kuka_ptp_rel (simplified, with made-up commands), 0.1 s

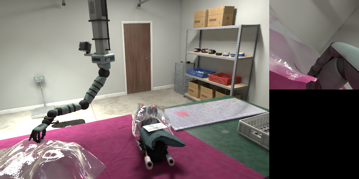R joints -75 38 63 -36 -36 7, 33 744 210, -13 43 -89, -26 86 45, 7, tips 12 25 124, 20 47 124, 5 48 126, -11 48 120, -36 85 110. Torso joints 312. Base. Camera -1230 1288 967, 53 -79 -31, -84 -55 -4

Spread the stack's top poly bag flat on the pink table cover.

PTP_REL {A1 0.09, A2 -0.94, A3 -0.51, A4 0.24, A5 -1.35, A6 -0.83}
GRIP(0.6)
